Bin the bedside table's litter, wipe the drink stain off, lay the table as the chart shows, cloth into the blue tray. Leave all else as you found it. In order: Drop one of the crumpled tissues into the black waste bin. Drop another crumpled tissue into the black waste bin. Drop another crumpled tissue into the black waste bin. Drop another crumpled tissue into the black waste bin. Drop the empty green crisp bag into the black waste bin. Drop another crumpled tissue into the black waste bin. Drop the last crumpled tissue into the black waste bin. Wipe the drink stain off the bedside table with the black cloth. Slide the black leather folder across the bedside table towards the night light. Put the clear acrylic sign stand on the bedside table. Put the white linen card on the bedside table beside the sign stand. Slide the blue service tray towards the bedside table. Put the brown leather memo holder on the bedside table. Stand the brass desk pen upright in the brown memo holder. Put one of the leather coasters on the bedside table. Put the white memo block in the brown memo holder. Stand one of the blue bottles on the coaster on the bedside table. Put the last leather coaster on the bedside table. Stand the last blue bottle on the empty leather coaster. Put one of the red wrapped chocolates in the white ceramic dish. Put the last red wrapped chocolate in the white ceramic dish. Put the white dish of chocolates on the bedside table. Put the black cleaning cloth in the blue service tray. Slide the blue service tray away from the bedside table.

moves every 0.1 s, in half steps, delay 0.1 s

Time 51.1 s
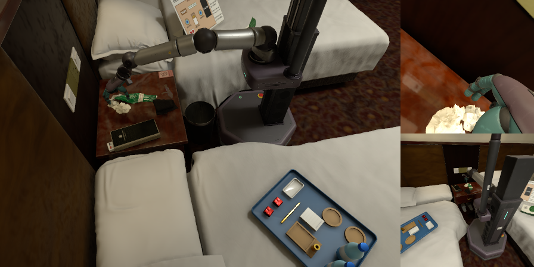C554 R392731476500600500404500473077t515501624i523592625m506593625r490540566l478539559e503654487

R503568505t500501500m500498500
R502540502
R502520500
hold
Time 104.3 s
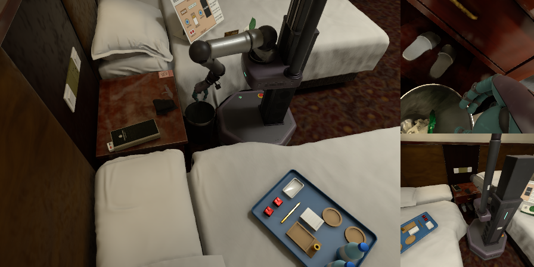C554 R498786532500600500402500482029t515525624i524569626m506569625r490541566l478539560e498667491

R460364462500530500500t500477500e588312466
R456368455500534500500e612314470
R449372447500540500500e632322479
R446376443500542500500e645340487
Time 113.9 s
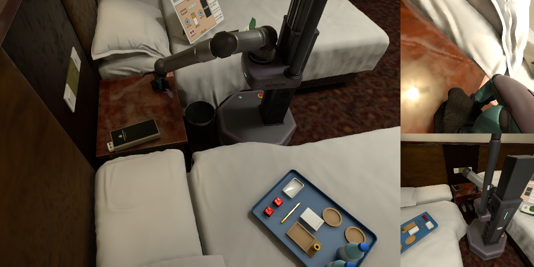C554 R438744520500600500464500593007t516527625i524549625m507549626r490543556l478542551e521645468

R527506477500464502500
R538506442500472502500
R542506417500480500500
R542506406500484500500
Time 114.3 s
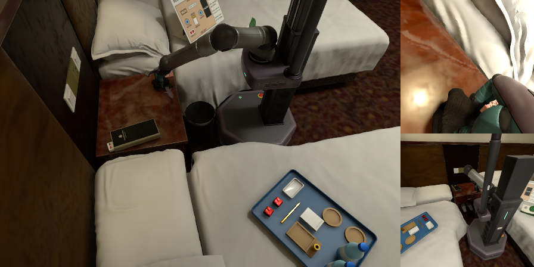C554 R441744520500600500447500585007t517528625i524550626m507549626r490543556l478542551e523639469

R541508404500486500500
R541506404500486500500
R541506404500486500500
R542506410500482498500
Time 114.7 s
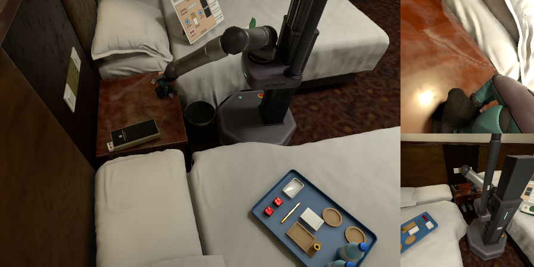C554 R447744505500600500440500580007t517528625i524550626m507549626r490543556l478542551e532638462

R541506426500474500500
R533506455500466500500
R518506499500464500500
R501506539500466500500
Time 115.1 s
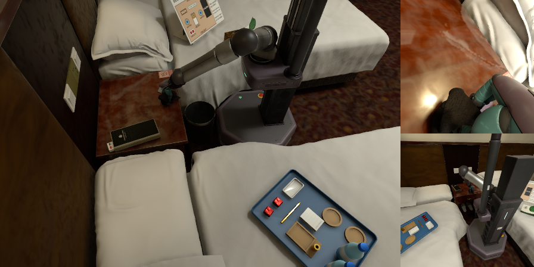C554 R453744492500600500430499571007t518528625i524550626m506549625r490543556l478542551e541636457

R484506570500472498500
R473506588500480500500
R467506596500484500500
R465506597500486500500
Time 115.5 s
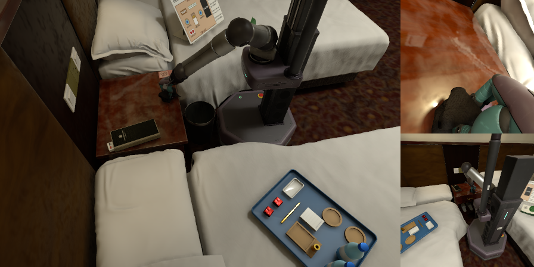C554 R451744500500600500419500559006t519528625i524550626m506548625r490543556l478542551e534630466

R465506597500486500500
R467506598500484500500
R470506594500480500500
R478506581502474500500
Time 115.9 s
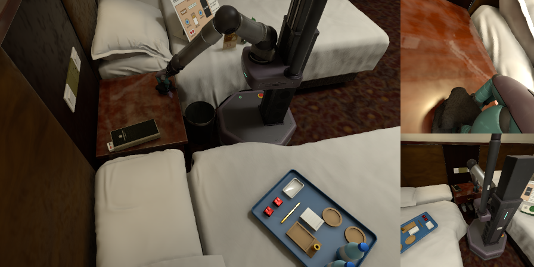C554 R445744515500600500415500552006t520528625i524550626m506547625r490543556l478542551e523626480

R496506550502466502500
R516506511502462502500
R531506467500468500500
R539506434500474500500
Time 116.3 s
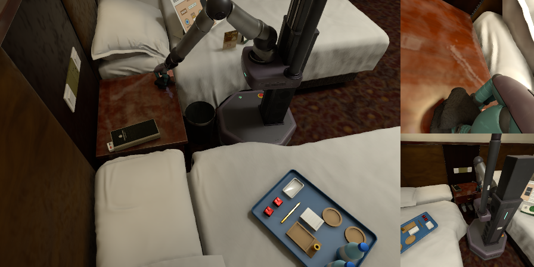C554 R443744525500600500407500537006t521528625i524550626m506547625r490543556l478542551e517621497

R541506412500480500500t499540483
R542506406500484500500
R543508404500486500500
R543508404500486500500
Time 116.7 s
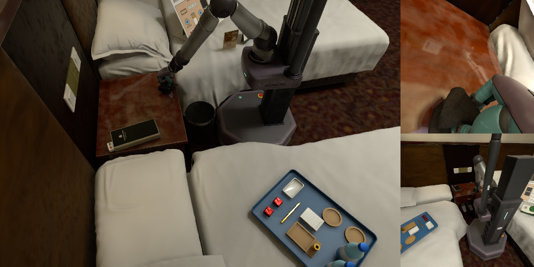C554 R448744513500600500403500525006t521528625i524550626m506547625r490543556l478542551e521619492

R543506404500484500500
R541506412500482500500
R539508432500472500500
R531508465500466500500
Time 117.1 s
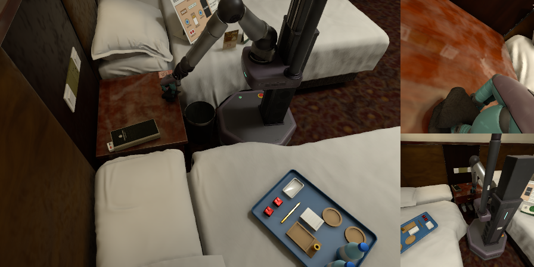C554 R455744498499600500401499517006t521528625i524550626m506547625r490543556l478542551e528618483

R514506511500464498500
R496506550500468498500
R481506580500474498500
R472506592500480500500
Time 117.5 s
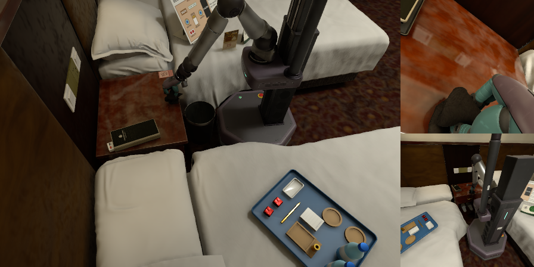C554 R457744495500600500400500499005t523528625i524551626m506546624r490543556l478542551e526615491

R467506598500484500500
R467506600500486500500
R465506599500486500500
R467506598500486500500
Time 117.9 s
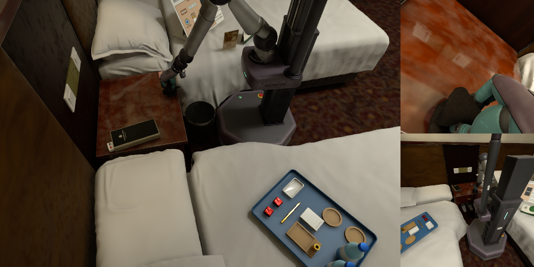C554 R453744508500600500401500489005t523528625i524551626m506546624r490543556l478542551e518614512

R468506592500488502500
R475506579500490502500
R484506552
R495506527500496500500
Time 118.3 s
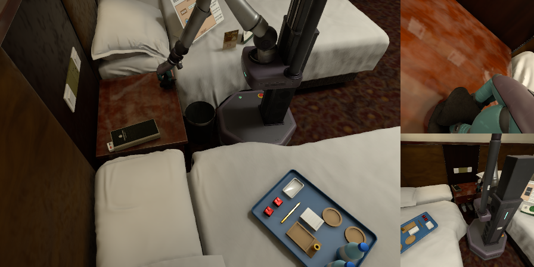C554 R446744524500600500402500481005t524528625i524551626m506546624r490543556l478542551e516616533

R500506510
hold
hold
R507506485
